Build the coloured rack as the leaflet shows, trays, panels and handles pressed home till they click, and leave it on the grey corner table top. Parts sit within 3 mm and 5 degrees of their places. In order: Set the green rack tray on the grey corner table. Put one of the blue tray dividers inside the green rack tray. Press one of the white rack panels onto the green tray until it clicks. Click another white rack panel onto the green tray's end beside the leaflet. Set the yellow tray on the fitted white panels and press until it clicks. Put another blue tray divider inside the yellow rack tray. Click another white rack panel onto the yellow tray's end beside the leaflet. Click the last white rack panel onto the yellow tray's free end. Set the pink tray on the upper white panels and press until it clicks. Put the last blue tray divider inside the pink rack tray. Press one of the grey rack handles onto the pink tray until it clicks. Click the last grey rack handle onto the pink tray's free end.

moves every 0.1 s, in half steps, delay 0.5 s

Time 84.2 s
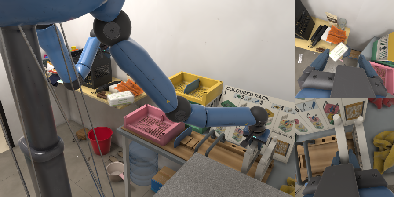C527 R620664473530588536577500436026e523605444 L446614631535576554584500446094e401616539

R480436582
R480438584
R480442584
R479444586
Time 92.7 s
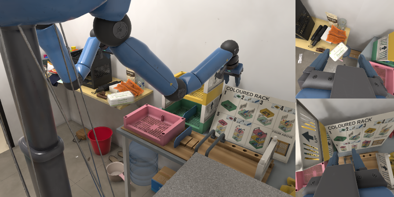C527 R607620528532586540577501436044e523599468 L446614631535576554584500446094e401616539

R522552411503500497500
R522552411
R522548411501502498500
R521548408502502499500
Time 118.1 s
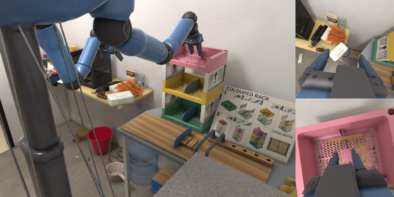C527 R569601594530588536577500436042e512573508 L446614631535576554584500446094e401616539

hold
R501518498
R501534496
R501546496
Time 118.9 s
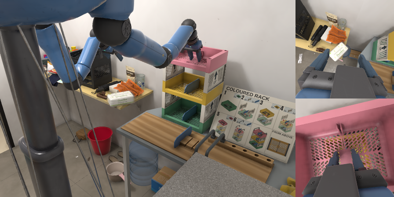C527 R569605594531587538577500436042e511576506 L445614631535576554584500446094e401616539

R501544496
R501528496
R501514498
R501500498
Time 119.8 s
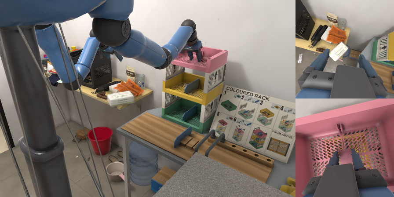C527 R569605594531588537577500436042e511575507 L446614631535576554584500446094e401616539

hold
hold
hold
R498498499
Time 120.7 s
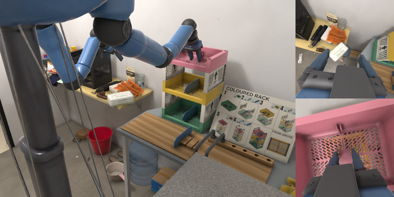C527 R569605594530588536577500436042e512575507 L446614631535576554584500446094e401616539

R496440486
R489438468502500499500
R479452444506500495500
R471474421506500493500
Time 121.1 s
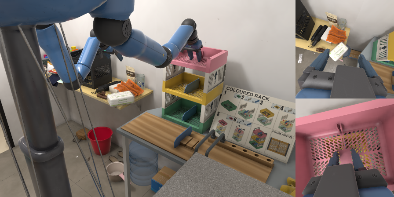C527 R569604594530588536577500436042e512574507 L446614631535576554584500446094e401616539

R467498405508500494486
R466516403508500494500
R465534406506500493500
R467552413506500495500
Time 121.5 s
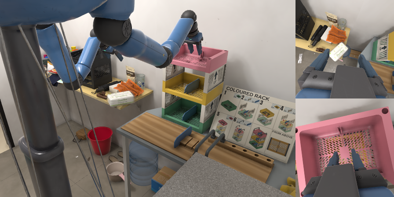C527 R567592588532587538577500436042e511578505 L446614631535577554584500446094e401616539

R472568423506500495500
R474578432506500495500
R476584439506500495500
R479588442505500497500
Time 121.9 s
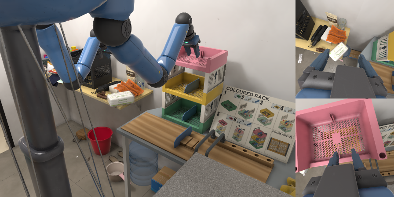C527 R559594567536582543577500436041e505597491 L446614631535576554584500446094e401616539

R480590446503500497500
R481592451503500497500
R484594456505500497500
R485596458505500497500
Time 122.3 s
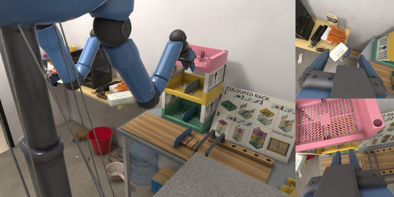C527 R553610552539579547577500436028e494612472 L446614631535577554584500446094e401616539

R485598460503500497500
R484598462503500497500
R486598463503500497500
R486598463503500497500
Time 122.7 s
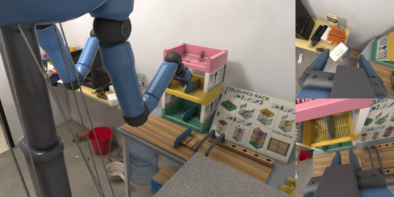C527 R549631541541577550577500436028e482620454 L446614631535576554584500446094e401616539

R487598465
R487600465502500499500
R488588469
R490568476502500499500
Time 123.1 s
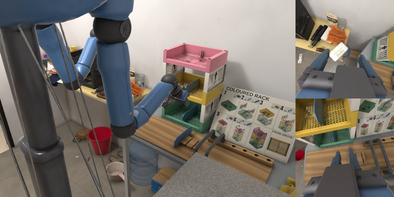C527 R546653532543574552577500436028e472622440 L446614631535576554584500446094e401616539

R494542484
hold
hold
hold
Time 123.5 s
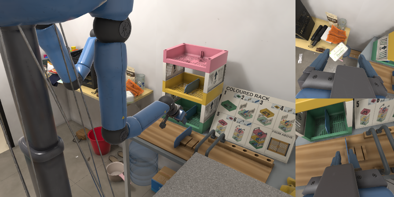C527 R543674525543573553577500436028e466622433 L446614631535576554584500446094e401616539

hold
R511514514
R523528528501500498500
R533540539
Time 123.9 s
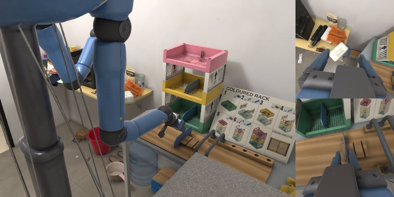C527 R543679523544572554577500436028e465622432 L446614631535576554584500446094e401616539

R534550539
R525550528500498500500
R511542512
R501526502
R498512499
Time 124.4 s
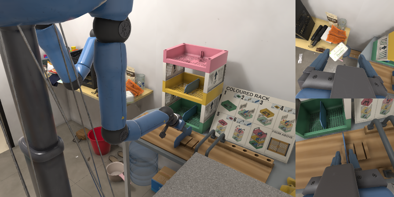C527 R546683527544572554577500436028e470622438 L446614631535576554584500446094e401616539

hold
hold
R500500500500500500472
hold
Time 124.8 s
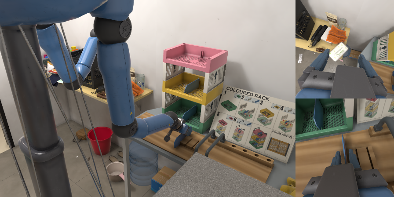C527 R551694532544572554578500437028e476622444 L446614631535577554584500446094e401616539

hold
hold
hold
hold
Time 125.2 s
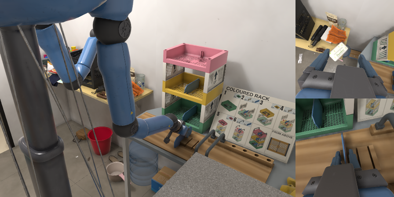C527 R550695532544572554578500437028e476622445 L446614631535576554584500446094e401616539

hold
hold
R500472500
R500442500
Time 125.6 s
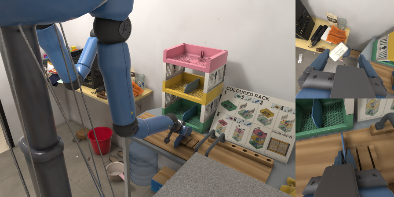C527 R550695532544572554578500437008e476622445 L446614631535576554584500446094e401616539

R500418500
R499404498
R500394500
R500394500
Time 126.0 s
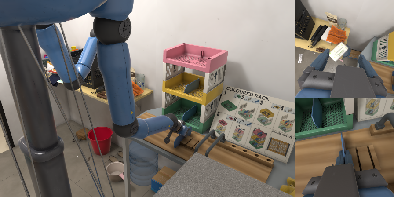C527 R550692532544572554578500437007e475622444 L446614631535577554584500446094e401616539

R501396502
R501396502
R501394502
R500394500
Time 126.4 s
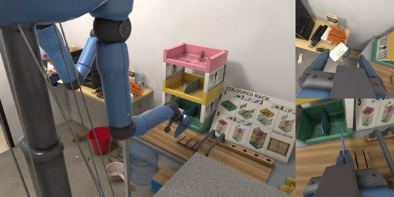C527 R550672532544572554578500437007e472622440 L446614631535576554584500446094e401616539

R500396500
R503396503
R504396507
R504396509
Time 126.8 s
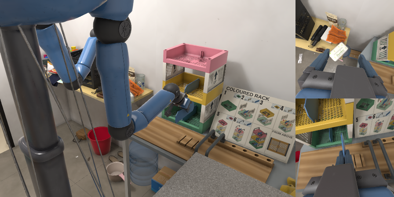C527 R550649532544572554578500437007e473622441 L446614631535576554584500446094e401616539

R504396514
R505396518
R508398523
R510400530
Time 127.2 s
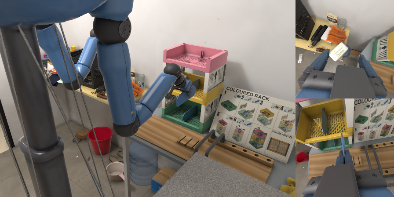C527 R551626533544572554578500437007e479621447 L446614631535576554584500446094e401616539

R512404539
R513408548
R518416559
R523428571
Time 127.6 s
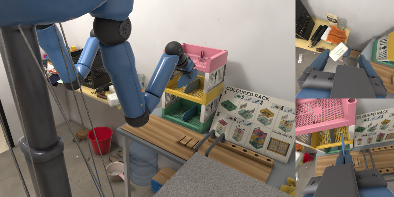C527 R552603536544572554578500437007e490617461 L446614631535576554584500446094e401616539

R524446582
R528462591
R530478596
R530488598
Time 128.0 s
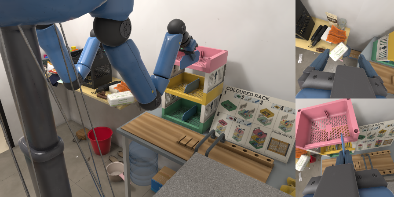C527 R555583547544572554578500437007e502606479 L446614631535576554584500446094e401616539

R529496600
R532502599
R529512594
R525522584
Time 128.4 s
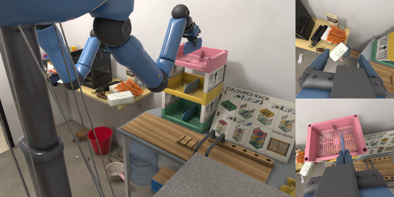C527 R561574567544572554578500437007e507594493 L446614631535576554584500446094e401616539

R517534557
R510540530
R505528510
R500508500
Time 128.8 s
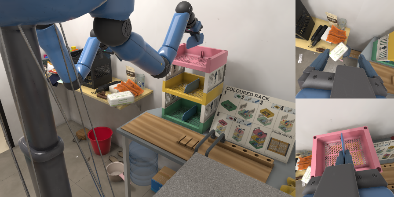C527 R568574588544572554577500437007e510582503 L446614631535576554584500446094e401616539

R499500498
hold
hold
hold
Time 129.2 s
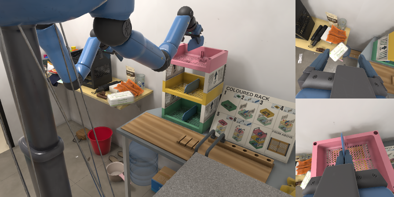C527 R571581597544572554578500437007e510579505 L446614631535577554584500446094e401616539

R502516501500502500500
R502534499
R501544498
R501544498
R500544500
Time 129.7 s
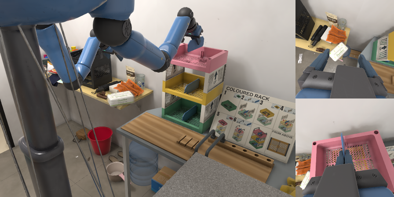C527 R570581597544572554578500437007e510579505 L446614631535576554584500446094e401616539

R500544500
R500540500
R500536500
R500518500
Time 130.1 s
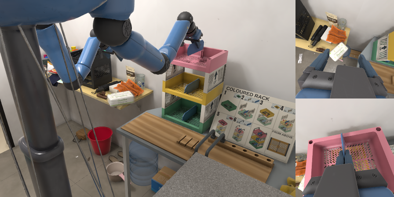C527 R571588597545572554577500436007e508583503 L446614631535576554584500446094e401616539

R500506500
hold
hold
R500504500500500500519
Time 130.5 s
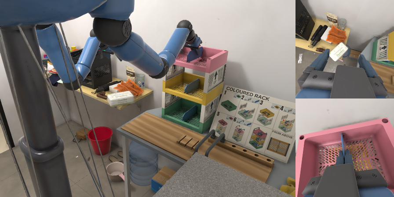C527 R571598597545572554577500436007e507586501 L446614631535576554584500446094e401616539

hold
hold
hold
hold
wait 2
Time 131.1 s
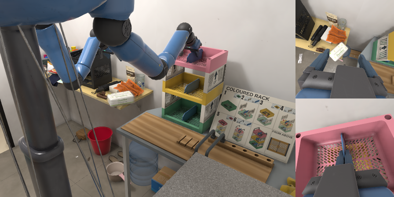C527 R571599597545572554577500436007e507586501 L446614631535576554584500446094e401616539

hold
hold
R500498500
R501498498
hold
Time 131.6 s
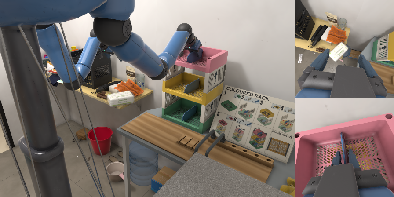C527 R571600597545572554577500436026e507587501 L446614631535577554584500446094e401616539

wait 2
R498470499
R498440499
R497420495
R494416484
R486438463
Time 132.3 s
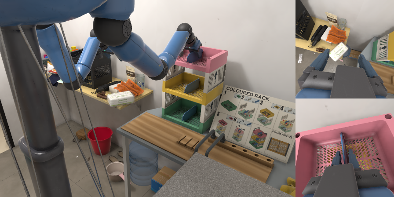C527 R571599597545572554577500436026e507587501 L446614631535576554584500446094e401616539

R478470439498500501514
R474506417
R474532405497500503500
R476550403495500503500
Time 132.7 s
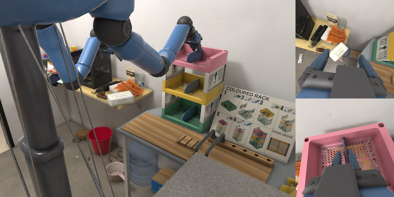C527 R570586596545571554577500436026e509582504 L446614631535576554584500446094e401616539

R479558406
R485564408497500503500
R487568409497500503500
R490570412497500503500
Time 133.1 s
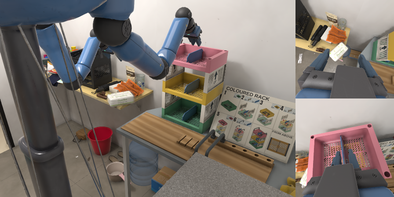C527 R565582581544572553577500436039e507592496 L446614631535577554584500446094e401616539

R494572413495500503500
R499574416
R503574418498502501500
R505576420497502503500
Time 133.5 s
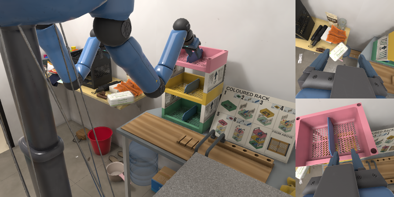C527 R561594561542574552577500437040e501606480 L446614631535576554584500446094e401616539

R506576421
R510578424498500501500
R512578424498500501500
R514578425498500501500
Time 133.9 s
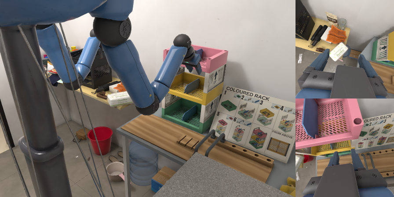C527 R560610542541576550577500436040e493616463 L446614631535576554584500446094e401616539

R517580428498500501500
R519582428497500503500
R521580429
R522580431498500501500
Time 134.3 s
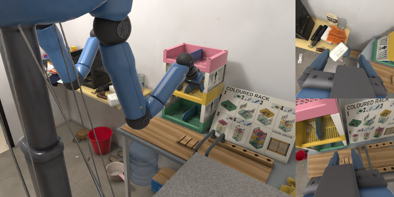C527 R562627525540577549577500436040e484620449 L446614631535576554584500446094e401616539

R524582432
R526582433498500501500
R527578437
R523564448498500501500
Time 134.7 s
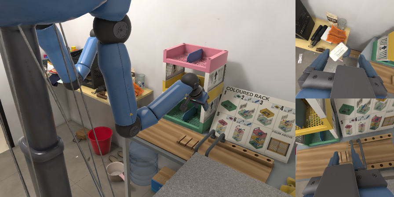C527 R566645509539579548577500436040e476622442 L446614631535576554584500446094e401616539

R517546461
R510524480498502499500
hold
hold
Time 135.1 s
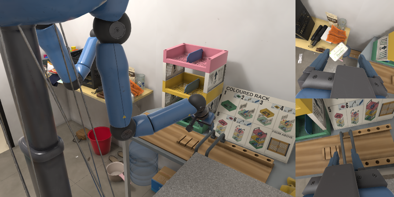C527 R572663494538580547577500437040e474622440 L446614631535576554584500446094e401616539

hold
hold
hold
R511508514
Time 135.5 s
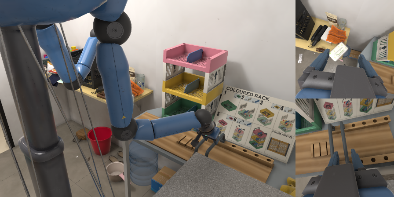C527 R575672487538581546577500436040e475622440 L446614631535576554584500446094e401616539

R523516528
R534524541
R540532549
R539536547499498502500
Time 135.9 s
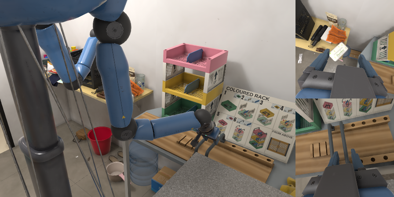C527 R575672487538581545577500436040e475622440 L446614631535576554584500446094e401616539

R533538539
R519536522
R506534508
R501522502
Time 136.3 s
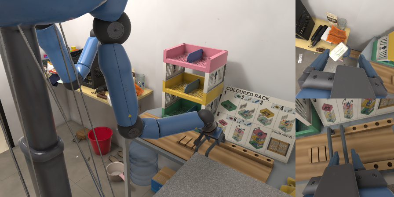C527 R582677496538581546577500436040e484621443 L446614631535576554584500446094e401616539

R500510500
R498504499
hold
hold
